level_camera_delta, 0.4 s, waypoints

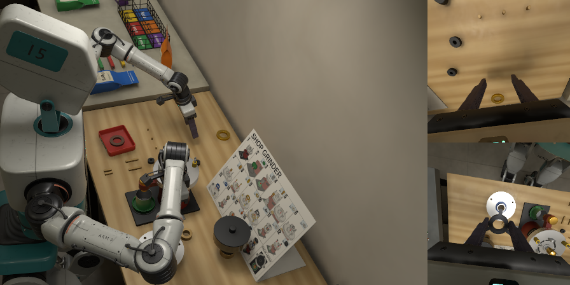R 12 1207 919, 0 100 0, -38 0 92, 57. L 73 1376 1482, 27 96 11, -38 0 93, 72. Base. Camera 1434, 8 70 71, 99 -12 0

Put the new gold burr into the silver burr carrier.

R500500500500500500490 L629512526505500486500 B500500500
